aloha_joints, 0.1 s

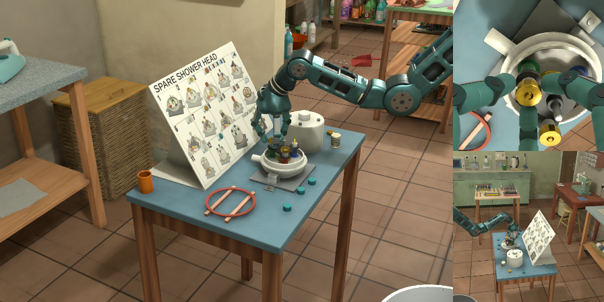R joints 2 31 82 -7 -73 -170, 608 -31 106, 0 0 -100, -98 21 0, 28, tips 0 -23 152, 19 11 152, -19 11 152. Torso joints 730. Base. Camera 480 1232 766, 18 -86 -48, -98 -19 -2
[0.034, 0.534, 1.428, -0.120, -1.273, -2.970, 0.19, 0.000, -0.023, 0.152, 0.019, 0.011, 0.152, -0.019, 0.011, 0.152, 0.730, 0.000, 0.000, 0.000]

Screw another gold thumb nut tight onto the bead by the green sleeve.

[0.035, 0.534, 1.429, -0.119, -1.273, -2.970, 0.13, 0.000, -0.018, 0.152, 0.016, 0.009, 0.152, -0.016, 0.009, 0.152, 0.730, 0.000, 0.000, 0.000]
